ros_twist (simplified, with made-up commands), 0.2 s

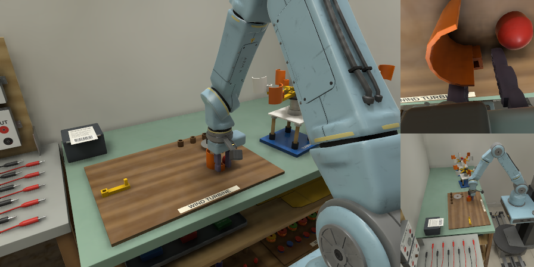R 489 -50 26, 1 0 -100, 9 -100 0, 26. Base. Camera -38 291 417, 80 -43 -42, -48 -87 -3

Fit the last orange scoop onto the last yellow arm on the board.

twist: {linear: {x: 0.002, y: 0.001, z: -0.008}, angular: {x: 0.00, y: 0.00, z: 0.00}}
gripper: {position: 0.008}
cmd_vel: {linear: {x: 0.000, y: 0.000}, angular: {z: 0.00}}
